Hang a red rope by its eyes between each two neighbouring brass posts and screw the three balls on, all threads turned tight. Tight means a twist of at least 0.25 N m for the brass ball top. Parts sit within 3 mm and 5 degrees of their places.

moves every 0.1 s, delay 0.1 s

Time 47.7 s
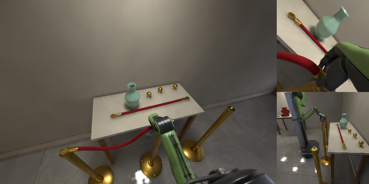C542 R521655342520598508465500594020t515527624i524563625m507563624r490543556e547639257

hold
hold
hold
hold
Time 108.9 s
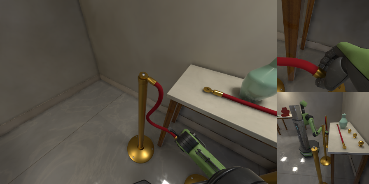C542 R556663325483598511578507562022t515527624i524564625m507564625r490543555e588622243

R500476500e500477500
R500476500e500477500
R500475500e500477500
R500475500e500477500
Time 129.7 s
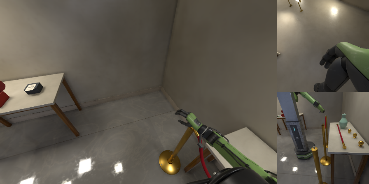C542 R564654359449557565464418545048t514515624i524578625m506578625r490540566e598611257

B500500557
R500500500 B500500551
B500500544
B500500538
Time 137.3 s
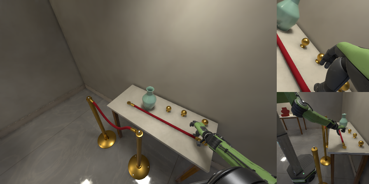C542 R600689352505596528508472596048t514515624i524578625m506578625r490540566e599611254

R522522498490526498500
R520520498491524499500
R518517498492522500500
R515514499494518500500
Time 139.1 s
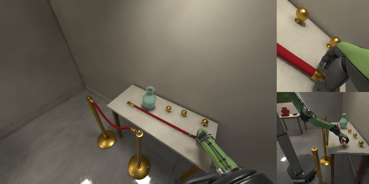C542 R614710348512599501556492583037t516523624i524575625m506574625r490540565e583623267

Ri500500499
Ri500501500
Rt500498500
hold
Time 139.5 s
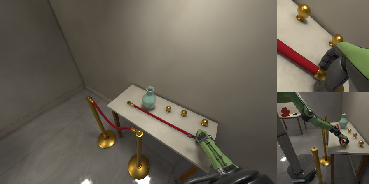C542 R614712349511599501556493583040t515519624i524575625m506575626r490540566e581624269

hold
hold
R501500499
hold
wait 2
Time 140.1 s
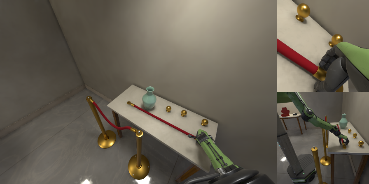C542 R614712348511599501556493583041t515519624i524575626m506575626r490540566e582623269

Rt500505500i500494500m500494500
hold
Rt500505500i500494500m500494500
Rt500504500i500494500m500494500
Rt500504500i500494500m500494500
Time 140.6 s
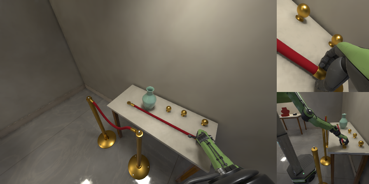C542 R614712348511599501556493583030t515524624i524568626m506569626r490540566e582623269

Rt500504500i500494500m500494500
Rt500499500m500499500
Rt501508498i499496498m500496498r500500499
Rt502517495i499493497m500493496r500500497
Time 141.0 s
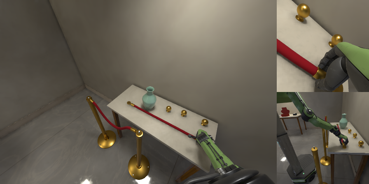C542 R614712348511599501556493583024t515524625i524563626m506564626r490540566e582623269

Rt502524493i498491497m499490496
R500494500t502522493m499491496r500500497
R500485500501499499500i498490497r500500497
R500474500502499498500i499489497m500490496
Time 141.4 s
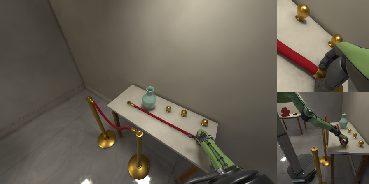C542 R614710348512599502556492583022t515527624i523564626m506564625r490540562e584623266

R499466499502500498500t501520494r500500497
R496459502502499496500
R490455505500497494500r500501497
R483457510498494492500
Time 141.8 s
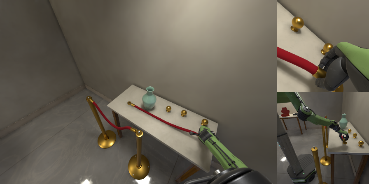C542 R612694349518598504553487584022t515527624i524564626m506564625r490541559e593616260

R477461515496490491500
R472466519495488491500r500501498
R468470522494487491500
R467474522493486491500
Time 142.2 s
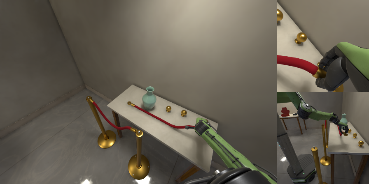C542 R603679356530595501538487592022t515527624i524563626m506564625r490542557e593615263

R468476522493486492500r500501499
R471479520494488493500
R476482517495490495500
R483487511497493497500
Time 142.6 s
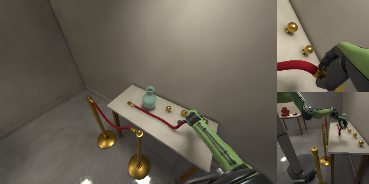C542 R592671364539592499522491597022t515527624i524563626m506564625r490543556e588618268

R492494505
R498499501500499500500
hold
hold
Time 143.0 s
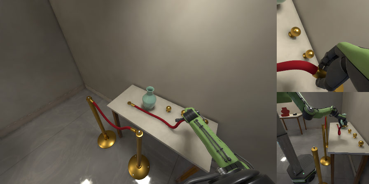C542 R589669366541591500517493598022t515527624i524563626m506564625r490543556e586620271

hold
B494500497
B484500491
R500498498500500500500 B470500484
B458501478
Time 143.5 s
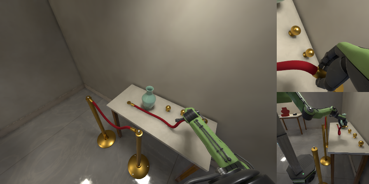C542 R590669365541591499517493598022t515527624i524563626m506564625r490543556e587620266

R501497495 B447501472
B440502469
B435502467
R500499499 B433502466
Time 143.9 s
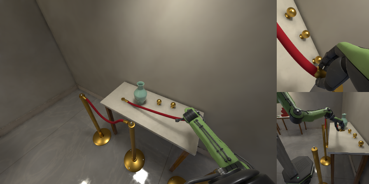C542 R589669366541591500517493598022t515527624i524564626m506564625r490543556e586620270

B434502467
B438502468
B444502472
B453501477
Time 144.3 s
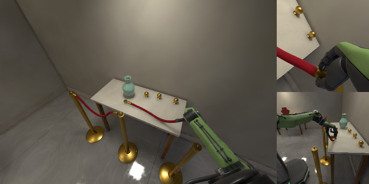C542 R589669366541591500517493598022t515527624i524564626m506564625r490543556e585620271

B464501483
R498500503 B476501488
B489500494
hold
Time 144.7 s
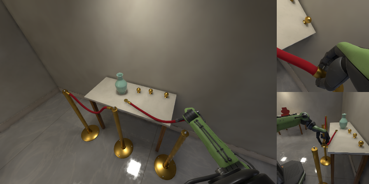C542 R589668366541591500517492598022t515527624i524564626m506564625r490543556e586620271

hold
hold
hold
hold
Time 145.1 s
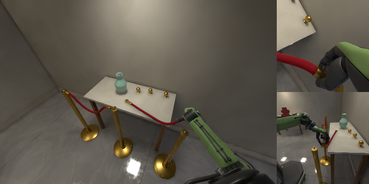C542 R590669365541591499517493598022t515527624i524564626m506564625r490543556e586620270

hold
hold
R491499496501502503500
R483498490503505507500
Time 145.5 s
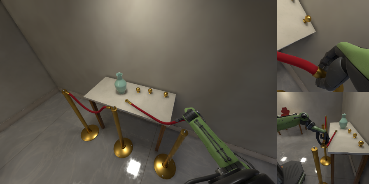C542 R589668366541591500517493598022t515527624i524564626m506564625r490543556e586620271

R475497485504508510500
R471497482505509512500
R467498481505510514500
R467501481504510514500
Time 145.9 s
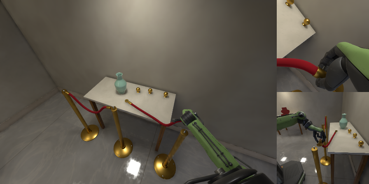C542 R578668360527596502529490595022t515527624i524563626m506564625r490543556e585622265

R472507484503508513500
R478513488502504510500
R487518492501500506500
R494518496500497503500
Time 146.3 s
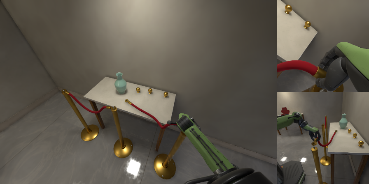C542 R568670354512599504540492591022t515527624i524563626m506564625r490543556e583624261

R498513498
hold
hold
hold
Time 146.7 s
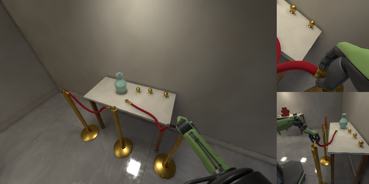C542 R567676353509599504537493592022t515527624i524563626m506564625r490543556e582626259

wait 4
R499501499500499500500
R499503498500498499500
R499505498500497500500
R499505499500498500500
R500505499
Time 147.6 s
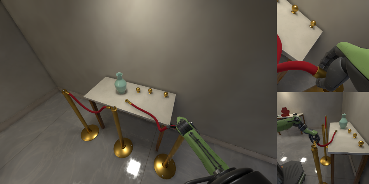C542 R566677352509599504535493594022t515527624i524563626m506564625r490543556e581626258

R499504500500499500500
R499505500
R499505499500499500500
R500506499500499500500
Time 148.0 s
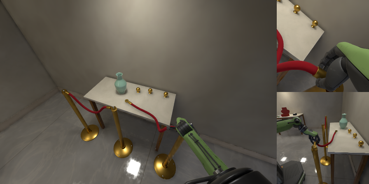C542 R566679352509599504533493594022t515527624i524563626m506564625r490543556e581626258

R500506499500498500500
R500506499
R499505499500499500500t503521494i498488496m499491497
hold
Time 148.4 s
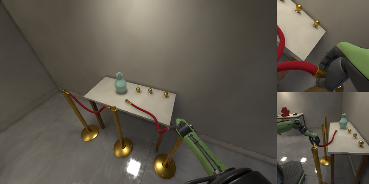C542 R566682352509600504531493595022t515527624i524563626m506564625r490543556e580627257

R500501500
R500500500
hold
hold
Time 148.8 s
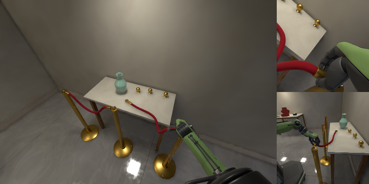C542 R566683352509600504531493595022t515527624i524563626m506564625r490543556e580627257

R500503501500501500500t502516495i499491497m500493497
R501507502499502501500t501505499i500497499m500498499
R502507503499503501500t500499500i500501500m500501500
R502505504t500498500i500503500m500503500
